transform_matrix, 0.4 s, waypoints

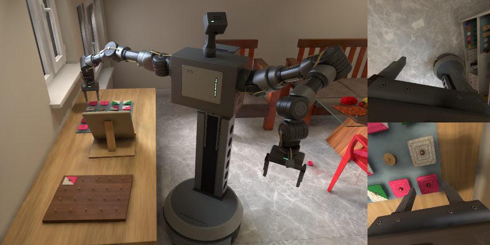R 30 -874 53, 0 0 -100, 57 -82 0, 68. L 447 482 229, 0 0 -100, 0 -100 0, 110. Base. Camera 1340 531 947, -76 -40 -51, -47 88 1
right matrix: 0.818 0.575 0.003 0.030 0.575 -0.818 0.000 -0.874 0.003 0.001 -1.000 0.053; gripper: 0.068
left matrix: 1.000 0.000 0.000 0.447 0.000 -1.000 -0.001 0.482 0.000 0.001 -1.000 0.229; gripper: 0.110
base: 0.000 0.000 0.000

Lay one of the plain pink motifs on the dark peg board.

right matrix: 0.819 0.574 0.002 0.030 0.574 -0.819 0.000 -0.874 0.002 0.001 -1.000 0.031
left matrix: 1.000 0.000 0.000 0.447 0.000 -1.000 0.000 0.481 0.000 0.000 -1.000 0.229
